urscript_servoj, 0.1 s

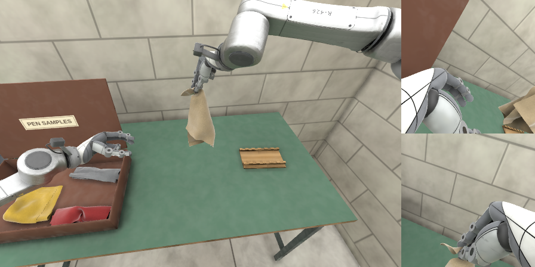R joints 91 61 -69 107 -115 61 -99, 641 -59 1234, 16 34 -93, 98 1 18, 0, tips 17 41 135, 26 53 136, 6 52 136, -11 47 60. L joints 23 70 -44 106 -56 13 -158, 572 188 1060, 2 -93 -36, -99 -7 12, 49, tips 13 -18 134, 26 -83 135, 7 -84 135, -11 -43 71. Torso joints 806. Base. Camera 134 -9 1511, 72 -9 -69, -12 -99 0
servoj([1.5960, 1.0573, -1.2074, 1.8746, -2.0049, 1.0690, -1.7301]) # right
rq_move(255) # right
set_thumb([0.017, 0.041, 0.135]) # right
set_index([0.026, 0.053, 0.136]) # right
set_middle([0.006, 0.052, 0.136]) # right
set_ring([-0.011, 0.047, 0.060]) # right
servoj([0.4076, 1.2169, -0.7756, 1.8578, -0.9845, 0.2299, -2.7522]) # left
rq_move(134) # left
set_thumb([0.013, -0.018, 0.134]) # left
set_index([0.026, -0.083, 0.135]) # left
set_middle([0.007, -0.084, 0.135]) # left
set_ring([-0.011, -0.043, 0.071]) # left
set_torso([0.806])
set_base([0.000, 0.000, 0.0000])

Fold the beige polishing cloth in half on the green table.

servoj([1.5951, 1.0579, -1.2075, 1.8749, -2.0048, 1.0679, -1.7304]) # right
set_thumb([0.019, 0.062, 0.127]) # right
set_index([0.023, 0.043, 0.132]) # right
set_middle([0.005, 0.043, 0.131]) # right
servoj([0.5410, 1.1753, -0.8672, 1.8000, -1.2317, 0.0661, -2.5191]) # left
